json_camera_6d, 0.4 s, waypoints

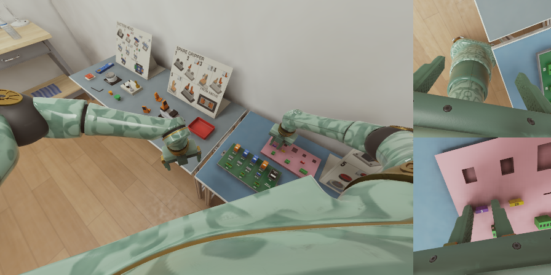R 362 40 783, 1 56 83, 77 53 -36, 29. L -90 101 587, 0 56 83, 95 -25 17, 110. Base. Camera 700, 0 -56 -83
{"right": {"position": [0.362, 0.040, 0.783], "rotation": [0.641, -0.638, 0.427, 0.767, 0.529, -0.363], "gripper": 0.029}, "left": {"position": [-0.090, 0.101, 0.587], "rotation": [-0.298, -0.789, 0.537, 0.955, -0.246, 0.168], "gripper": 0.110}, "base": [0.000, 0.000, 0.000]}

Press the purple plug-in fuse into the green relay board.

{"right": {"position": [0.361, 0.041, 0.785], "rotation": [0.641, -0.639, 0.425, 0.767, 0.529, -0.363], "gripper": 0.029}, "left": {"position": [-0.090, 0.101, 0.587], "rotation": [-0.298, -0.790, 0.536, 0.955, -0.246, 0.168], "gripper": 0.110}, "base": [0.000, 0.000, 0.000]}
